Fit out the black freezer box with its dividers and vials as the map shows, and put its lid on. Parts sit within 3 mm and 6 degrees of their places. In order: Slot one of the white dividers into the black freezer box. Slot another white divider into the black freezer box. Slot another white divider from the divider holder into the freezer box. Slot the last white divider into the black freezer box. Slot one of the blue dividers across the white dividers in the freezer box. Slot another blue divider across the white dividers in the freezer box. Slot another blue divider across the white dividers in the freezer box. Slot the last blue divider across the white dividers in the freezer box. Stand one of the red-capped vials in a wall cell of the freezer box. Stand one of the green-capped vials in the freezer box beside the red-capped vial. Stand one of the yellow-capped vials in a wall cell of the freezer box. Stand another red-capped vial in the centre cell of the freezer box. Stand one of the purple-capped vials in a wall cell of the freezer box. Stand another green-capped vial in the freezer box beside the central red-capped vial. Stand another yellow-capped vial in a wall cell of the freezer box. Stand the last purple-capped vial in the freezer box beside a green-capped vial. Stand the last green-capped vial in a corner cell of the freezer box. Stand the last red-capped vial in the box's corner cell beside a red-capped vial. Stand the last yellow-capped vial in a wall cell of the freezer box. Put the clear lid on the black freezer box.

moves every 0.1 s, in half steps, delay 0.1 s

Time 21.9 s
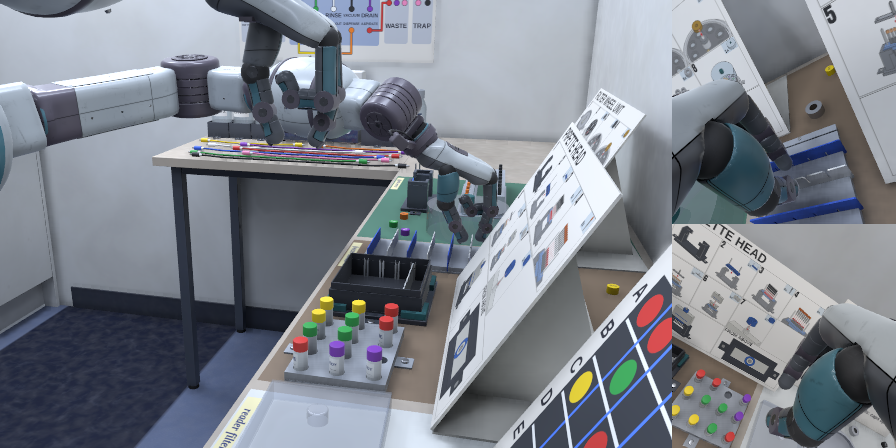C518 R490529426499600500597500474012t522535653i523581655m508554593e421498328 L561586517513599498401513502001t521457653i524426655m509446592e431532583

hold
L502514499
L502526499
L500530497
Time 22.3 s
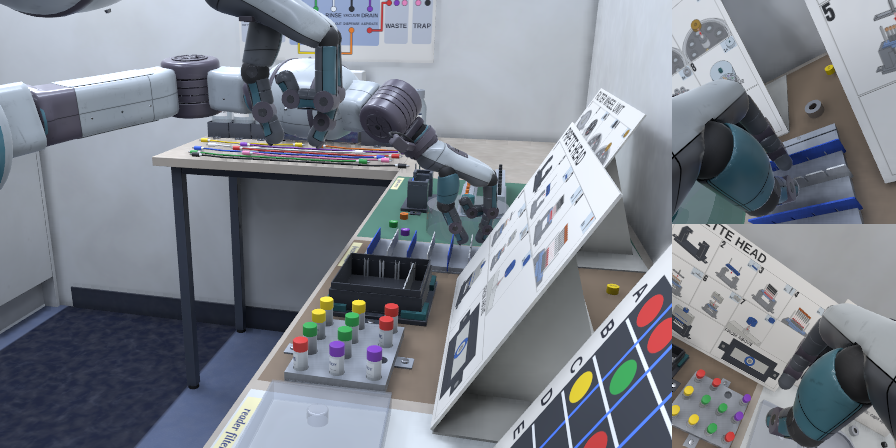C518 R490529426499600500597500474012t522535653i523581655m508554593e421498328 L561589517513599498401513502001t521457653i524426655m509446592e431533583

L500520500
L500510500
hold
hold
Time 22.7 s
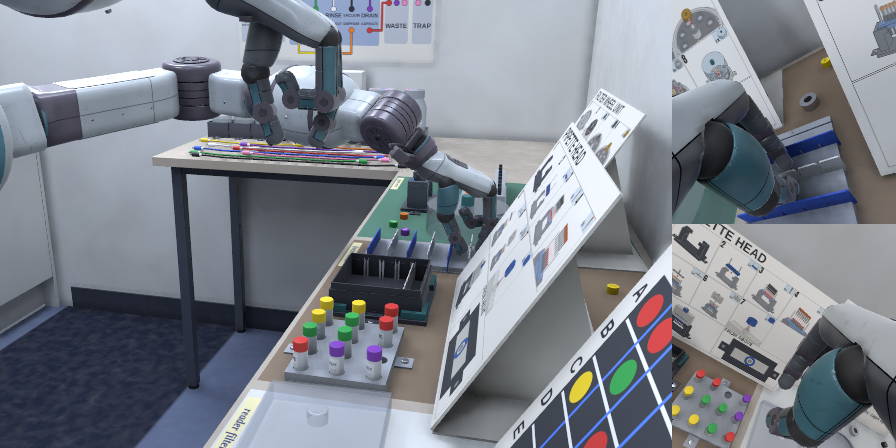C518 R490529426499600500597500474012t522535653i523581655m508554593e421498328 L561592517513599498401513502001t521457653i524426655m509446592e431533583

Li500503500
Lt500496501i500506500
Li500506500
Lt500495500i501506499
L500498500t500494499
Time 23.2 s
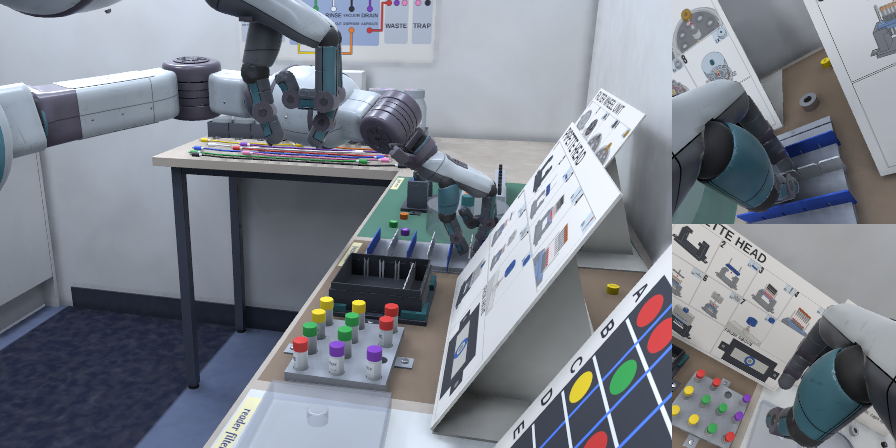C518 R490529426499600500597500474012t522535653i523581655m508554593e421498328 L561592517513599498401513502000t521454654i524431656m509446592e431533583

L500486500i501505499
L500468500t501492497i501508497m500500497
L499446498t501490496i502512496m500501496
L492434497502500499500m500500496
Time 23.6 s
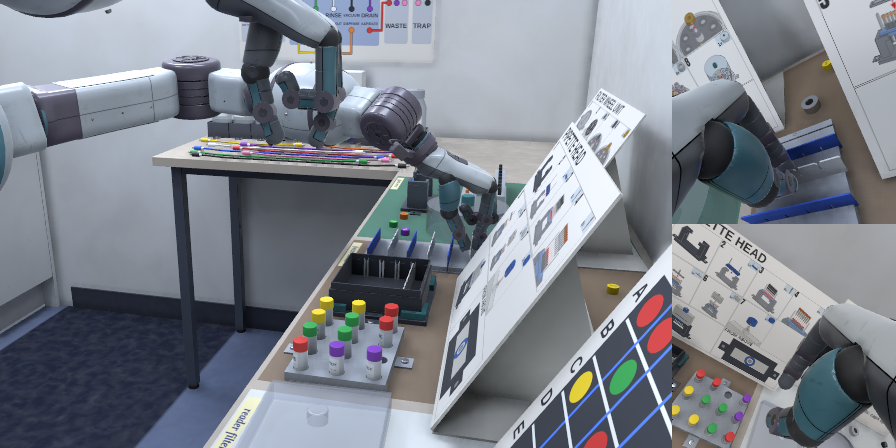C518 R490529426499600500597501474012t522535653i523581655m508554593e421498328 L561588517513599498401513502000t521452653i525435655m509446591e431532583

L467436483503500500500m500500496
L441446468504500499500t501490497m500500496e477492517
L423466453m500500496e474498519
L417488442504500502500e482506516
